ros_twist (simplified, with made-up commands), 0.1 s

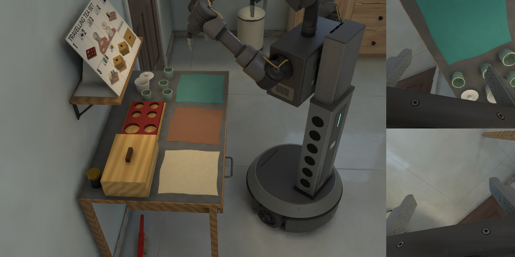R 519 -293 1009, 0 0 -100, 0 100 0, 110. L 564 167 1005, 0 0 -100, 0 100 0, 110. Base. Camera -682 1475 2083, 52 -51 -68, -74 -67 -6

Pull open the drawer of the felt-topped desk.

right_twist: {linear: {x: 0.000, y: 0.000, z: 0.000}, angular: {x: 0.00, y: 0.00, z: 0.00}}
right_gripper: {position: 0.110}
left_twist: {linear: {x: 0.000, y: 0.000, z: 0.000}, angular: {x: 0.00, y: 0.00, z: 0.00}}
left_gripper: {position: 0.110}
cmd_vel: {linear: {x: -0.021, y: 0.000}, angular: {z: 0.43}}
